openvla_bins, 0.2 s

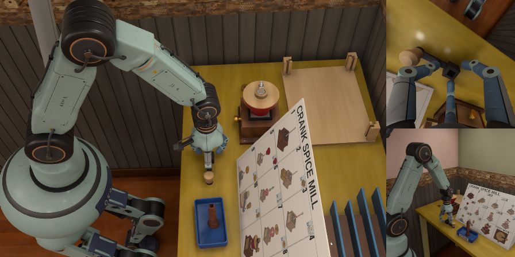R 47 79 1296, 8 58 81, 2 -81 58, 49, tips 0 -32 147, 28 16 147, -28 16 147. Base. Camera 1925, -8 -58 -81

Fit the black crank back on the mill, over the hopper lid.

128 128 128 128 128 128 69 128 132 128 124 125 128 132 126 128 128 128 128
